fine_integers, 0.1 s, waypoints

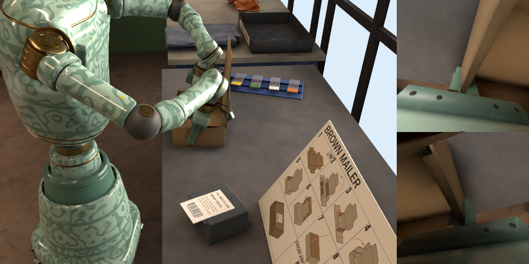R 450 -110 32, -32 -2 -95, 4 -100 1, 9. L 425 134 30, -33 -1 -94, 4 -100 0, 9. Base. Camera 555 -1218 794, -6 83 -55, 100 7 0
45024,-11040,3152,30883,679,-5004,938,42507,13390,3030,30885,647,-5304,912,0,0,0

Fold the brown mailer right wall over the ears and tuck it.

45018,-11179,2415,30660,661,-5787,849,42569,13354,2413,30808,537,-6137,854,5,-47,0
